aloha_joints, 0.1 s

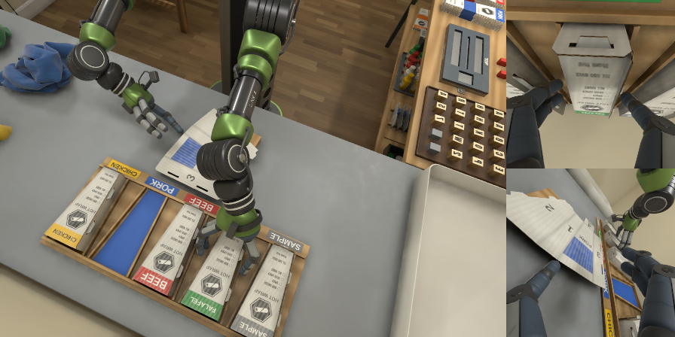R joints -25 18 61 44 -85 -47, 498 182 73, 8 96 -28, 59 18 78, 90, tips 0 -55 146, 12 53 146, -12 52 147. L joints 22 19 67 -41 -53 -74, 661 492 48, 56 7 -82, -15 99 -2, 84, tips 0 53 145, 12 -48 147, -12 -48 147. Torso joints 692. Base. Camera 722 564 676, -40 -21 -89, -59 80 7
[0.378, 0.336, 1.178, -0.710, -0.923, -1.300, 0.67, 0.000, 0.053, 0.145, 0.012, -0.048, 0.147, -0.012, -0.048, 0.147, -0.429, 0.322, 1.072, 0.769, -1.480, -0.813, 0.72, 0.000, -0.055, 0.146, 0.012, 0.053, 0.146, -0.012, 0.052, 0.147, 0.692, 0.000, 0.000, 0.000]

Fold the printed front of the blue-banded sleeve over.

[0.385, 0.312, 1.316, -0.647, -1.005, -1.390, 0.72, 0.000, 0.054, 0.145, 0.012, -0.052, 0.146, -0.012, -0.053, 0.147, -0.461, 0.344, 1.030, 0.773, -1.445, -0.802, 0.71, 0.000, -0.055, 0.145, 0.012, 0.053, 0.146, -0.012, 0.053, 0.147, 0.692, 0.000, 0.000, 0.000]
